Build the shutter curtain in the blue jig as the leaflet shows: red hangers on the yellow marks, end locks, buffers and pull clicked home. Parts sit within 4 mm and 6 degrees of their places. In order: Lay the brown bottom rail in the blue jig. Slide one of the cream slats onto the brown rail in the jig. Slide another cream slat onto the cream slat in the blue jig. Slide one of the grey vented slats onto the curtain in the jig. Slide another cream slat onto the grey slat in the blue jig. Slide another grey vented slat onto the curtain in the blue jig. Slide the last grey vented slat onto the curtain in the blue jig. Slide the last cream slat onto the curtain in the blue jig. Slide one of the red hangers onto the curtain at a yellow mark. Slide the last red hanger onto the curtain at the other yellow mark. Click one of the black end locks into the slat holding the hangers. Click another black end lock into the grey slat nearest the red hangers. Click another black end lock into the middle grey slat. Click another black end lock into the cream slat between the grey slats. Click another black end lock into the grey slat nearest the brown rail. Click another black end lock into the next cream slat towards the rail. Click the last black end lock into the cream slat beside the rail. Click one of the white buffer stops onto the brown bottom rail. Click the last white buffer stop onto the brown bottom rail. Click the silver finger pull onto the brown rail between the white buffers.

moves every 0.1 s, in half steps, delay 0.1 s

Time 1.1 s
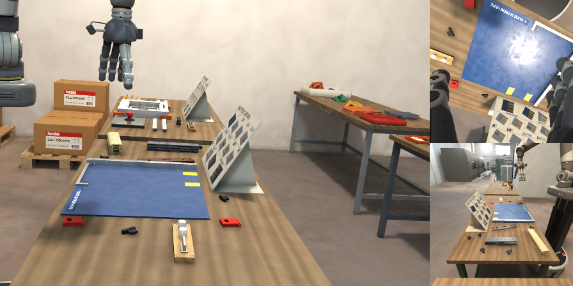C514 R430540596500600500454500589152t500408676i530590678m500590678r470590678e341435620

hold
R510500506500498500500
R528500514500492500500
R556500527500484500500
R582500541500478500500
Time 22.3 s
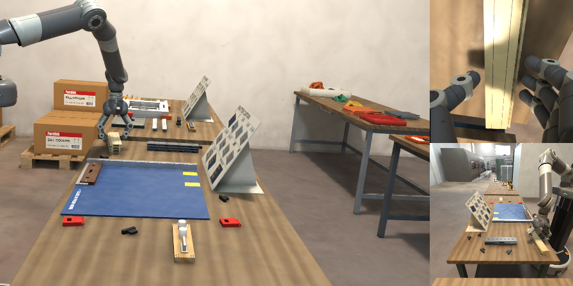C514 R394625759500600500404500473064t500455676i530542678m500542678r470542678e383494683

hold
R500500498t500504500i500496500m500496500r500496500
R500500498500502500500t500511500i500489500m500489500r500489500
Rt500505500i500498500m500498500r500497500
Ri500498500m500498500r500498500
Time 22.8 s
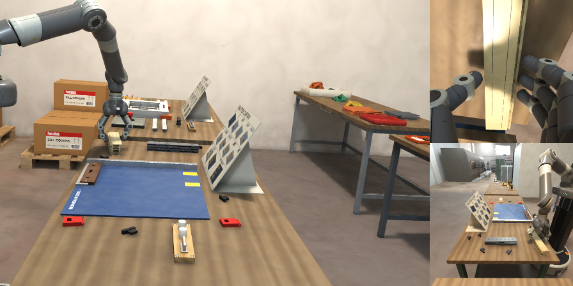C514 R394625758500600500404500474053t500460676i530536678m500536678r470536678e383494683

Rt500501500i500499500m500499500r500499500
Rt500508498i500494499m500494499r500494499
Rt500504500i500497500m500497500r500496500
Rt500503500
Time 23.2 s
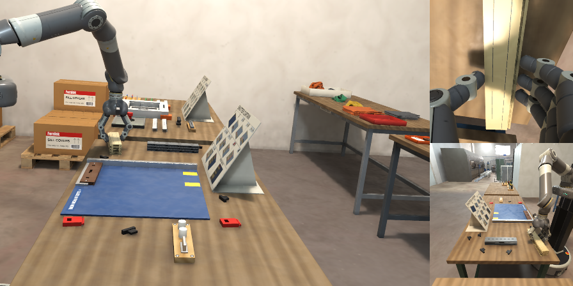C514 R394625758500600500404500474048t500463676i530535678m500535678r470534678e383494683

Rt500509498i500495499m500496499r500495499
Rt500516496i500492498m500492498r500492498
R500498500t500517495i500492498m500492498r500491498
R500486500i500491498m500491498r500490498
R500472498500502500500
R502472488500512500500t500515496r500491498
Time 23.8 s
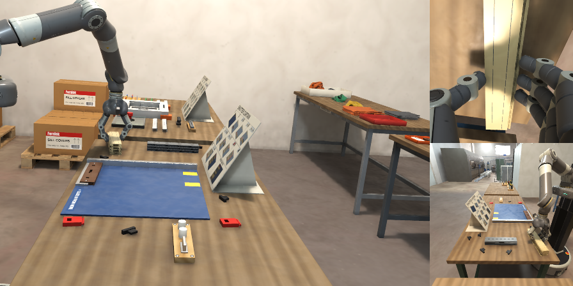C514 R394624759500600500404500474046t500465675i530534678m500534678r470534678e383493682

R504480474500528500500
R507488452500550500500t500514497m500492499
R507494434500570500500e502464464
R509496420498586502500
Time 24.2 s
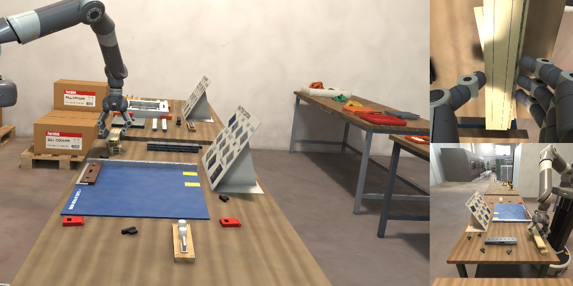C514 R395620753500600500400500496046t500465675i530534678m500534678r470534678e382486678

R511498412498594502500
R513498408500598502500i500492498r500492498
R511498408500598502500t500513497i500493499m500493499
R511498408498598502500
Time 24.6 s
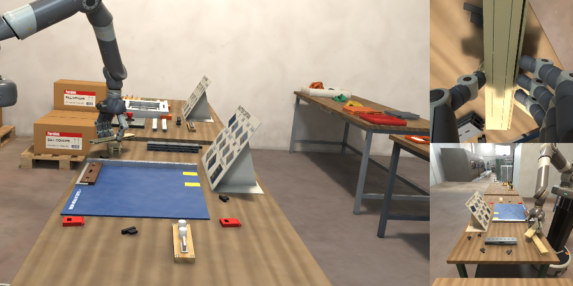C514 R397619733500600500422500562046t500464676i530534678m500534678r470533678e381477669

R511498410498598502500
R511500410500598502500
R511500408500598502500
R511498408498598502500t500512497r500493498
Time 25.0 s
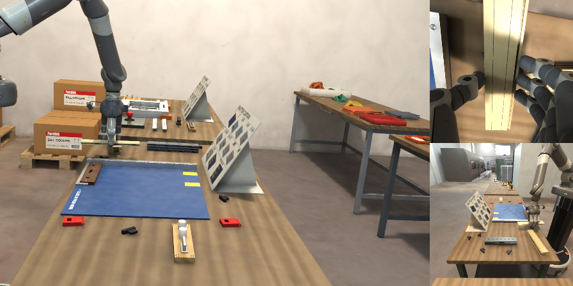C514 R400619713499600501487499599046t500464676i530534678m500534678r470533678e377468662

R511498410498596502500m500494498
R511500410500596502500
R511500408500598500500
R511500408500598500500
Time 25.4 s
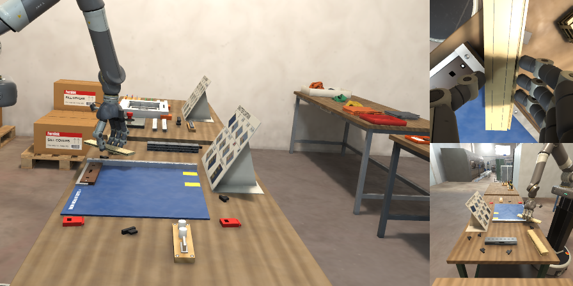C514 R402619693498600502560499580046t500464676i530534678m500534678r470533678e374462656

R511500410500598500500
R511500410500598500500t500513497m500493499
R511500410500596500500
R511500408500596500500
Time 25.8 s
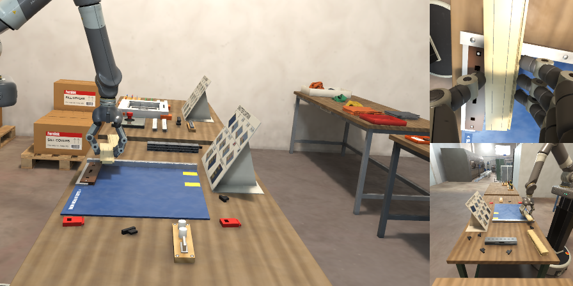C514 R405619672500600503599499515046t500464676i530534678m500534678r470533678e372458651

R509500410500596500500
R511500410500598498500
R511500410500598498500
R511500408500596500500
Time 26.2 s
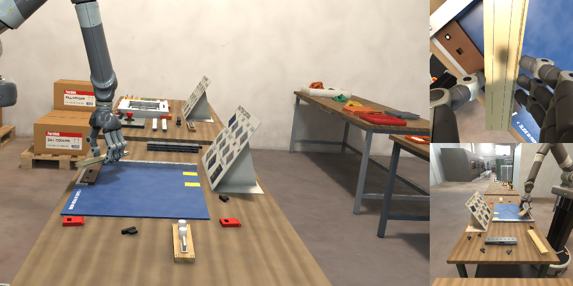C514 R407619652503600502581499442046t500464676i530534678m500534678r470533678e372457645

R511500408500596500500
R511500410498598498500
R511502412498598498500e510506482
R511504412498596498500e514512482
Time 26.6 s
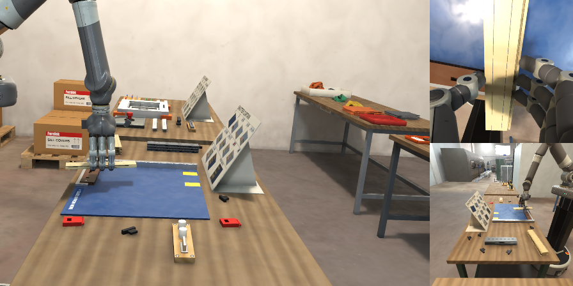C514 R410619631504600500518499402046t500464676i530534678m500534678r470533678e373457640

R511504408498596500500e516516492
R511506410498598500500e522522498
R513510412498598498500e528528502
R513514412498594498500e532536504
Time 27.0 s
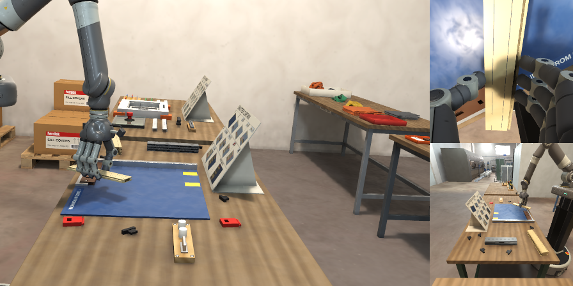C514 R412620611503600496444498417046t500464676i530534678m500534678r470533678e377461636

R511514414498590500500
R509514430498576500500
R507516450498556500500
R502526474498534500500
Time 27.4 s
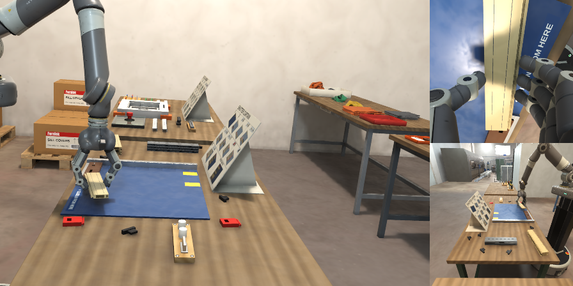C514 R415623592500600495404498471046t500464676i530534678m500534678r470533678e385469637

R500534494498516498500
R498530510
R498518516
R498506512
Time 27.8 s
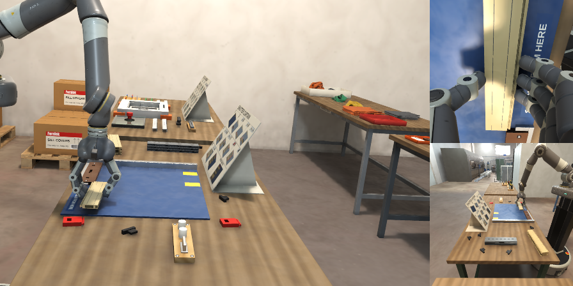C514 R415630590499600494401499488046t500464676i530534678m500534678r470533678e389475636

R500500504500500500500
R500500500
hold
R500500502
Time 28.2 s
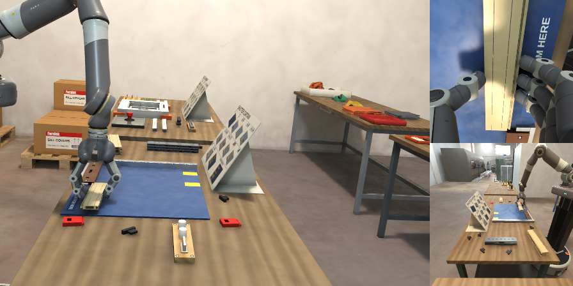C514 R415631591499600494401498488046t500464676i530534678m500534678r470533678e389476637

R500500506
R498502512
R498502516500500498500
R498500516
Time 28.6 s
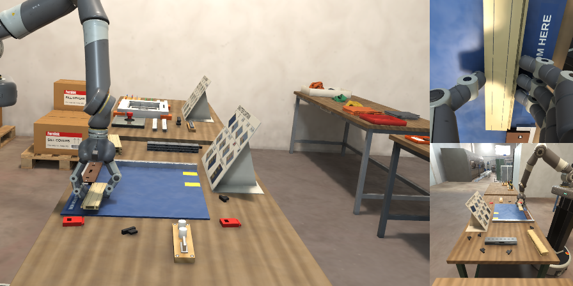C514 R415631593499600494401499488046t500464676i530534678m500534678r470533678e389476638

R498500514
R498500514
hold
hold
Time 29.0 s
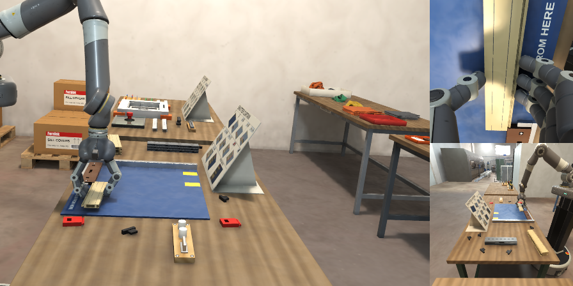C514 R414631596500600494401499488046t500464676i530534678m500534678r470533678e388475639

R500500500
hold
Rt500510498i500494499m500495499r500495500
Rt500503500i500498500m500498500r500498500
R500500502t500499500i500501500m500501500r500501500
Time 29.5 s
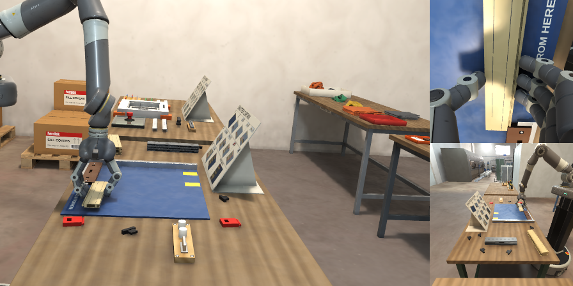C514 R414631596500600494401499488046t500464676i530534678m500534678r470534678e388475639

R500500502t500498500i500502500m500502500r500502500
R498498500t500497500i500504500m500503500r500503500
R500486492t500496500i500504500m500504500r500504500
R502476482t500494500i500507500m500507500r500507500
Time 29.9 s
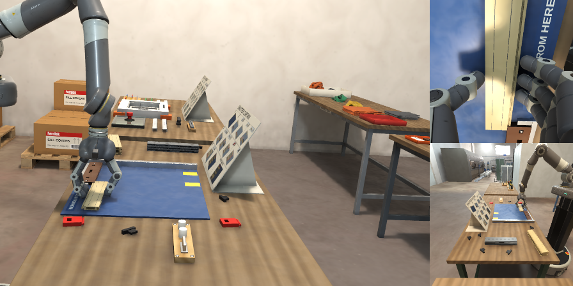C514 R414631596500600494401499488052t500461676i530537678m500536678r470536678e388475639

R508480466498500500500i500505500
R515490446494500500500t500496500
R523494422492500498500
R527494404490500498500
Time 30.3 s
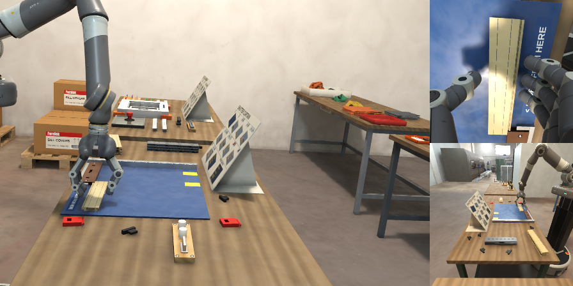C514 R417627587500600491401499488063t500456676i530542678m500542678r470542678e388474638

R527494398490500498500
R527494402490500498500
R525498416490500498500e512524464
R523504434492500498500
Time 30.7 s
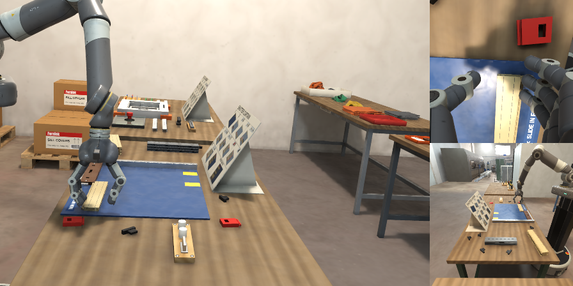C514 R423626565502599484401500488063t500456676i530542678m500542678r470542678e392480631

R524514458
R522522480
R514516506
R502506526
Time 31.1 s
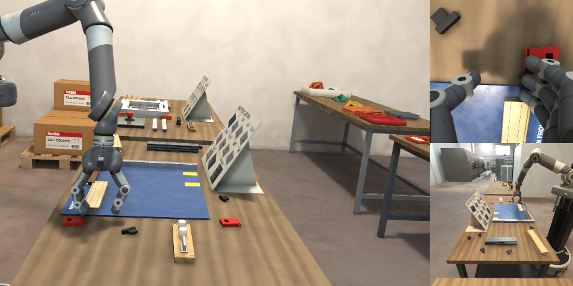C514 R428629557502598482401500488063t500456676i530542678m500542678r470542678e395486626

R495502544500500500500
R493502560504500500500
R491502580508500500500
R489502596510500500500
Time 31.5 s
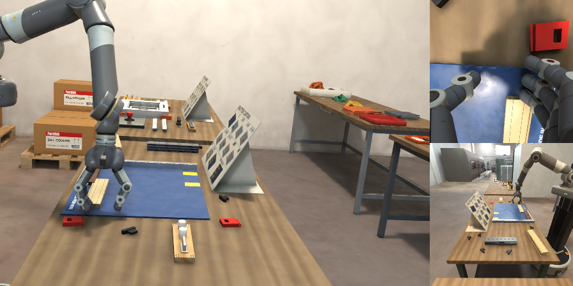C514 R427630568502599484401500488063t500456676i530542678m500542678r470542678e394485631

R489502602510500502500
R487502602510500502500
R489502602512500502500
R489502600512500502500
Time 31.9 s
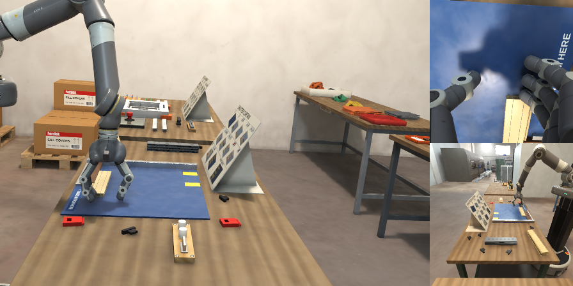C514 R424631591502600491401501488063t500456676i530542678m500542678r470542678e391480640

R489502594510500502500
R491502582508500502500
R493502558506500502500e492490512
R496500534506500500500e496492500
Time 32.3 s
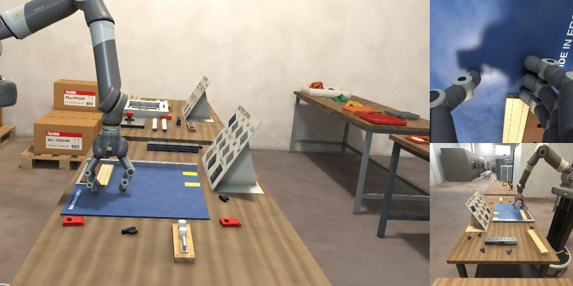C514 R422631611500600498401500488063t500456676i530542678m500542678r470542678e388477649

R498500520e498496502
R498500516e498498504
R500500510
hold
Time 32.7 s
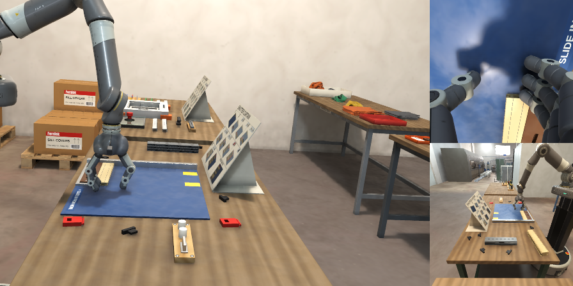C514 R422631615500600500401500488063t500456676i530542678m500542678r470542678e387476650

R500500502
hold
R500498500
R502492492
R502482484
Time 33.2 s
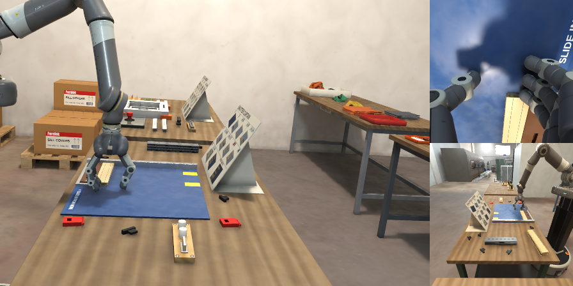C514 R422631615500600500401500488063t500456676i530542678m500542678r470542678e387475650

R500466488500496500500
R498458500500490500500
R496468520500472500500
R492482538500452502500
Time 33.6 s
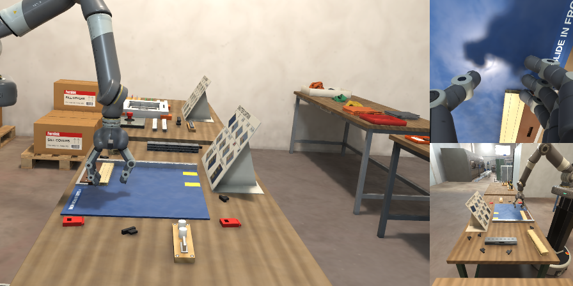C514 R422624613501600500401501484064t500456676i530542678m500542678r470542678e384471650

R489488556500430502500
R487488570500412500500
R485488576500404500500
R485490578500402500500
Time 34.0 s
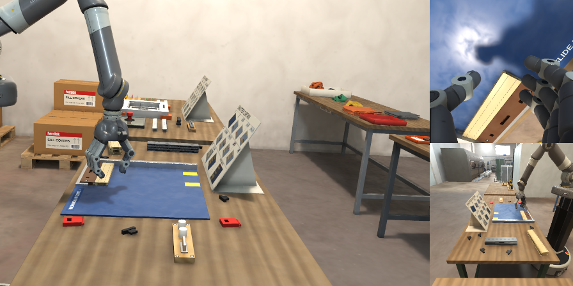C514 R419621625500600500422500437064t500456676i530542678m500542678r470542678e379465651

R485494578500404500500
R485496578500404500500
R485496578500404500500e488490502
R485498578500404502500e490494502
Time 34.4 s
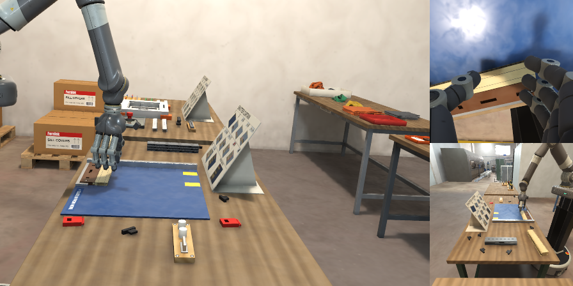C514 R416619643501600500488500401064t500456676i530542678m500542678r470542678e374461653

R485500576502402502500e492496508
R485500578502402500500e494498512
R485500578500404500500e496498514
R485500576500404500500e496502514
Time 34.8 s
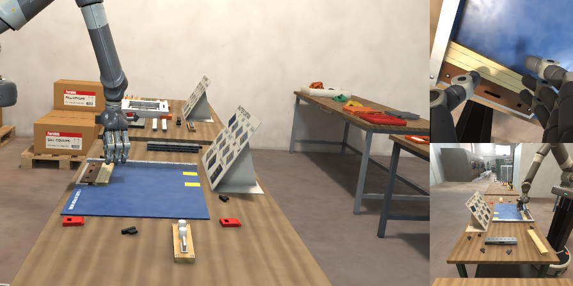C514 R413619660500600500561500421064t500456676i530542678m500542678r470542678e372460655

R485500576500404500500e498504514
R485498578500404500500e500504514
R485498580502404500500e502506514
R485500578500404502500e504510514
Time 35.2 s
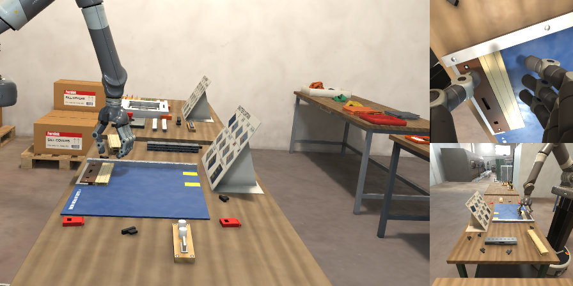C514 R409619678501600500599499485064t500456676i530542678m500543678r470542678e371460659

R487500576500404500500e506512512
R487500576500404500500
R485500576500404500500
R483498578500402500500
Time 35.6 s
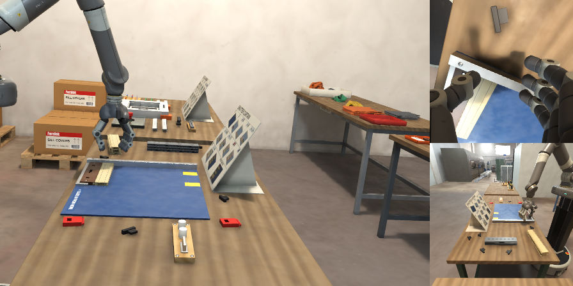C514 R406619695500600500582500557064t500456676i530542678m500543678r470542678e372463663

R485498578500402500500
R485498576502404500500
R485500576502404502500
R485500576500404500500
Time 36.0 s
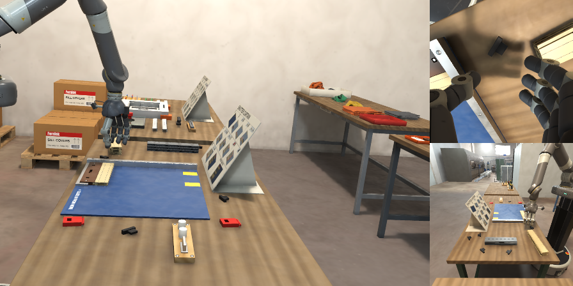C514 R403618712500600500519500598064t500456676i530542678m500543678r470542678e375467665

R485498578500404500500
R485498580500402500500
R487498578500402500500
R485498576502402500500
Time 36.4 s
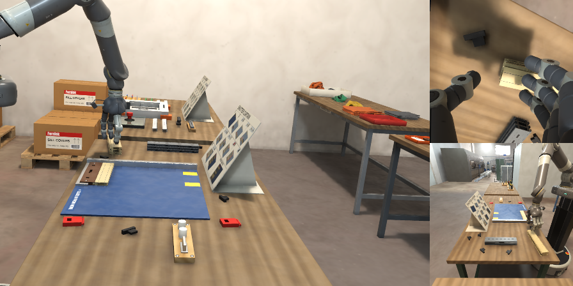C514 R400618730500600500446500584064t500456676i530542678m500543678r470542678e379474669

R485498576502402500500
R485498576500404498500
R485498572500410498500
R487498566502418500500
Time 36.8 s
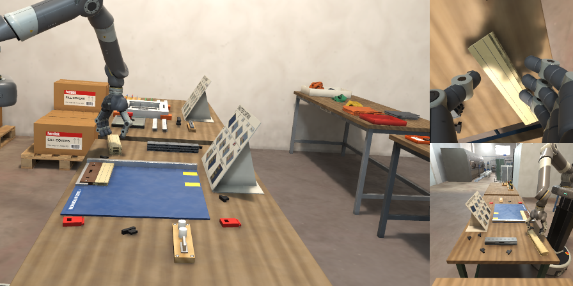C514 R396618747500600500403500523064t500456676i530542678m500543678r470542678e381482676

R491496548502440500500
R496498528500462500500
R496500514500482500500
R498500504
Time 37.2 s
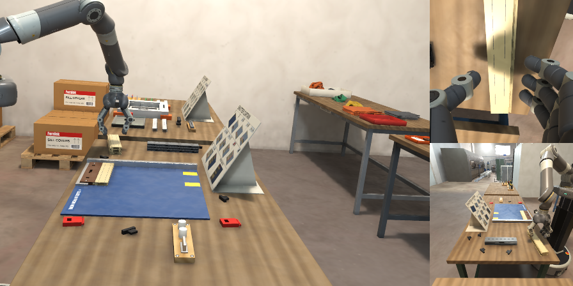C514 R394617758500600500403500475064t500456676i530542678m500543678r470542678e382488681

R502498500502500500500
hold
hold
R500514500
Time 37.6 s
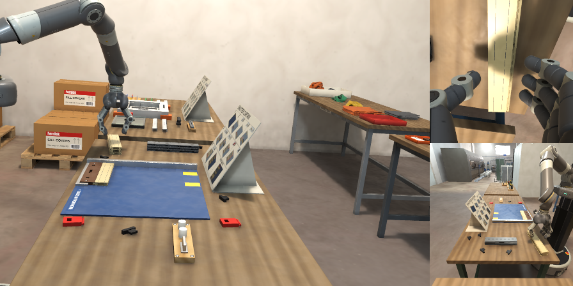C514 R394617759500600500404500473064t500456676i530542678m500543678r470542678e382488681

R500528498
R500540498
R500544500
R500536500
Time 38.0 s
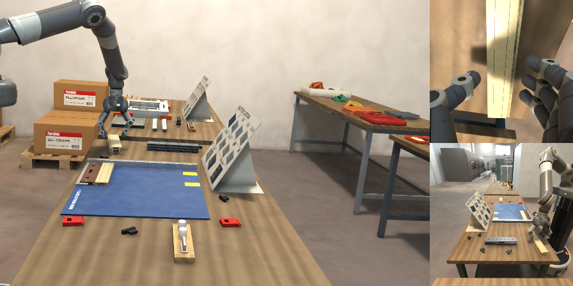C514 R394623758500600500404500473064t500456676i530542678m500543678r470542678e382492682

R500522500
R500510498e504508500
Re504504498
hold
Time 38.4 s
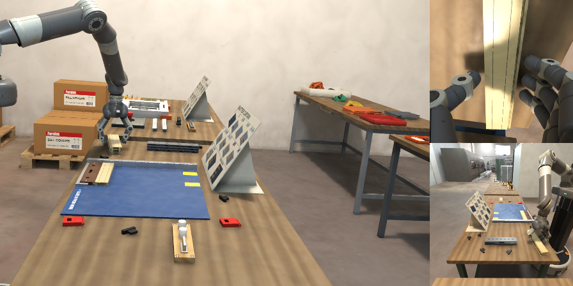C514 R394628759500600500404500473064t500456676i530542678m500543678r470542678e383496684

hold
Rt500504500i500495500m500496500r500496500
Rt500507500i500494500m500494500r500494500
Rt500505499i500497499m500497499r500497499
Rt500503500i500497500m500497500r500497500
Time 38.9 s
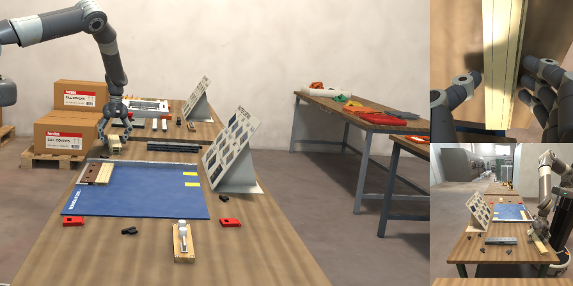C514 R394628758500600500404500473058t500458676i530539678m500540678r470540678e384496683

Rt500505500i500495500m500495500r500495500
hold
Rt500505500i500496500m500495500r500495500
Rt500505499i500498499m500499500r500499500
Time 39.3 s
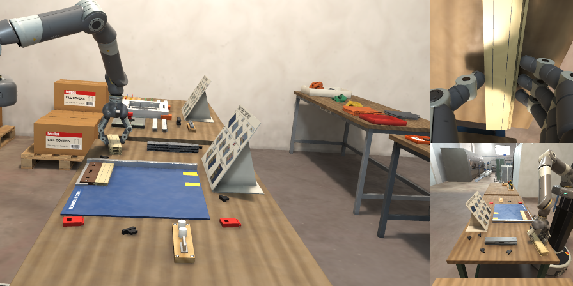C514 R394628758500600500404500473049t500463676i530535678m500535678r470535678e384496683

Rt500511497i500495499m500496499r500496499
Rt500517495i500492498m500493498r500493498
R500498500t500515496
R500484500t500515496i500490498m500491498r500491498
R500472498500504498500
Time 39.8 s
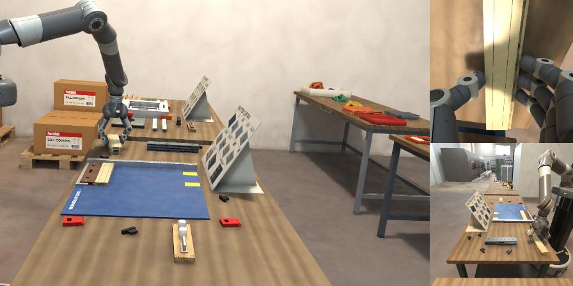C514 R394628758500600500404500473046t500465675i530534678m500534678r470534678e383496683

R502472488500514500500m500492498
R504476474500528500500i500491498
R511482452500550500500
R513486434498570502500
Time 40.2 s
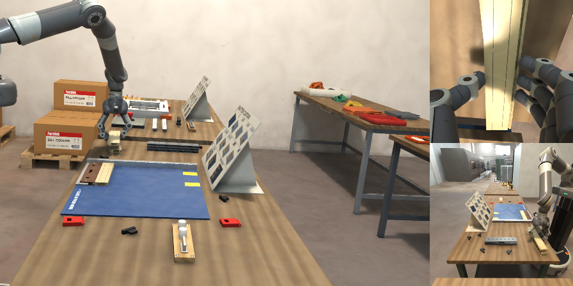C514 R395623756500600500401500485046t500465675i530534678m500534678r470534678e383490681

R515488420498586502500
R517490414500594500500e497454454
R517492410500598500500r500492498e495456454
R517492408498598502500e490458460
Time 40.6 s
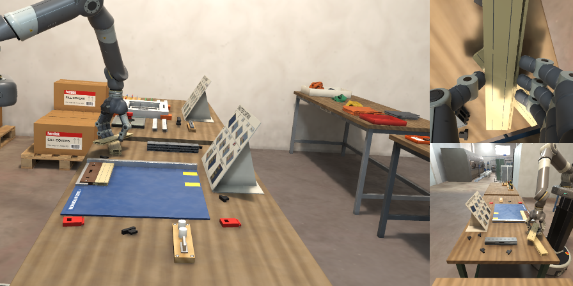C514 R398620739500600500412500547046t500465675i530534678m500534678r470534678e382480672

R517494410498598504500e488462466
R519498410500598502500e486464468
R517498410500598502500
R517498408498598502500
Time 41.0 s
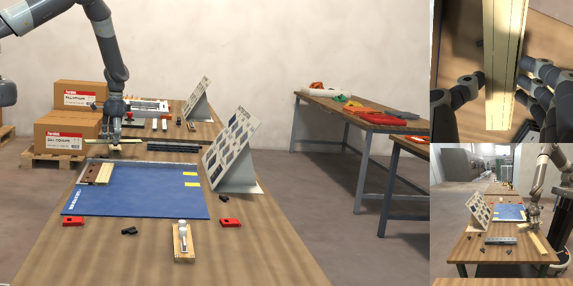C514 R402619718499600500469499595046t500465675i530534678m500534678r470534678e379471664

R517500408498598502500
R517500410500596502500
R517500410500596500500
R517500408500598500500
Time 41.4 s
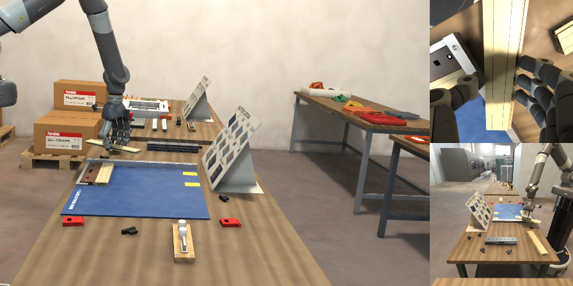C514 R406619698498600501544499590046t500465675i530534678m500534678r470534678e376464657

R517500410500598500500
R517500410500596500500
R517500410500596500500
R515500410502598500500
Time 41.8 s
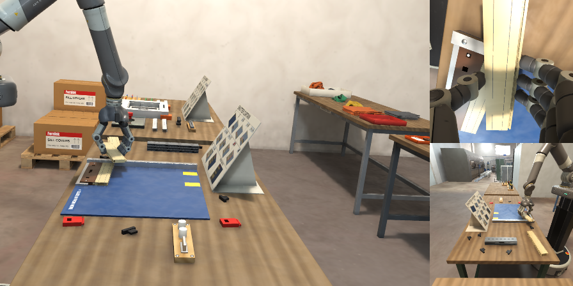C514 R410619678500600503594499534046t500465675i530534678m500534678r470534678e374461652

R517498412502596500500
R517498410500596500500
R517500410500598498500
R517500410500598498500
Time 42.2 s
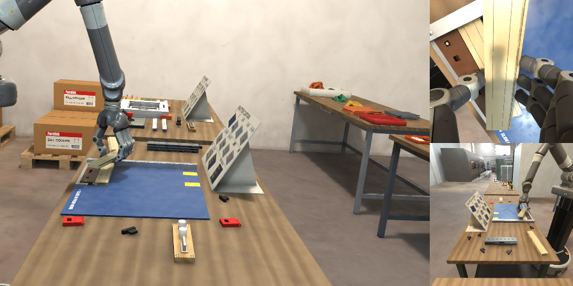C514 R413619657502600503591499459046t500465675i530534678m500534678r470534678e374459646

R515500410500596500500
R515500410498596500500
R517502412498596500500
R517502412498598498500
